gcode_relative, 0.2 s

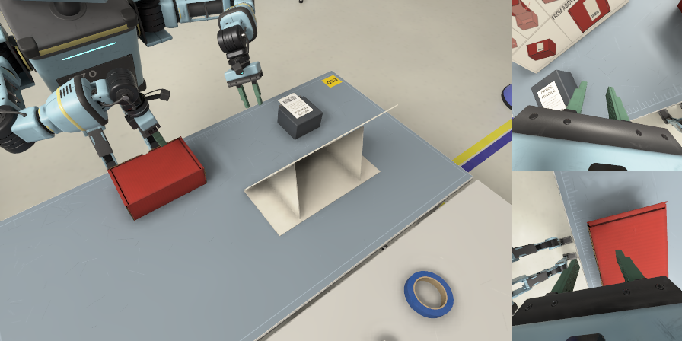R 486 52 138, -1 21 -98, 100 -1 -1, 67. L 532 378 141, 51 3 -86, -61 -70 -38, 36. Base. Camera 1236 -95 879, -50 34 -80, 56 83 0

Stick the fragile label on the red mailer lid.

T2 G91 G1 X-16.8 Y43.0 Z-7.0 A9.2 B-7.7 C-9.1 S36.0
